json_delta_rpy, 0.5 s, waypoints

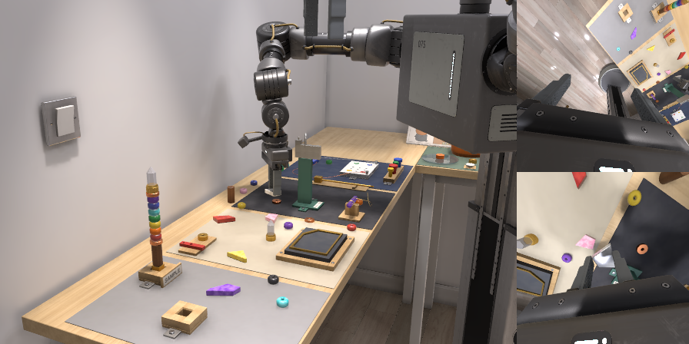R 444 -240 80, 0 -1 -100, 5 -100 1, 35. L 495 318 518, 0 0 -100, 0 -100 0, 110. Base. Camera 732 1073 542, -17 -94 -29, -98 18 -1

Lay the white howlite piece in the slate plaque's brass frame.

{"right": {"position": {"x": -14.6, "y": 157.9, "z": -0.3}, "rotation": {"roll": 0.1, "pitch": 0.1, "yaw": 41.4}, "grip": 0.28}, "left": {"position": {"x": 0.2, "y": 0.4, "z": -0.2}, "rotation": {"roll": -0.1, "pitch": 0.0, "yaw": 0.0}}}
